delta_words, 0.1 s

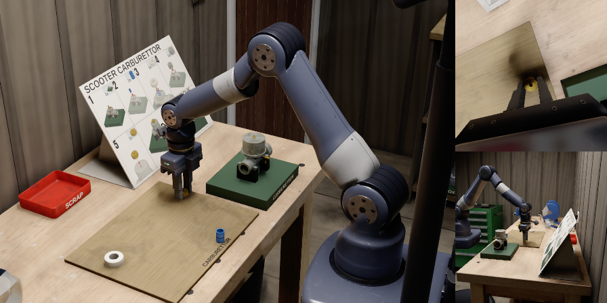R -115 984 1520, 1 100 0, 57 0 82, 27. Base. Camera 1017, 0 50 87, 100 0 0

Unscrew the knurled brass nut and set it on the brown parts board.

R down 7 tipaway 0 open 15 B500500500
